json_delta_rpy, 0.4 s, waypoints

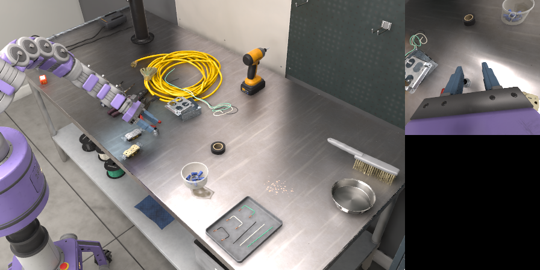R 638 131 83, 67 -38 -63, -51 -86 -2, 43. Base. Camera 589 -1196 1178, 14 73 -67, 97 -25 -7

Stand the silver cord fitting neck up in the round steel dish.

{"arm": {"position": {"x": -17.2, "y": 45.5, "z": -4.9}, "rotation": {"roll": -2.7, "pitch": -3.6, "yaw": 2.6}, "grip": 0.49}}
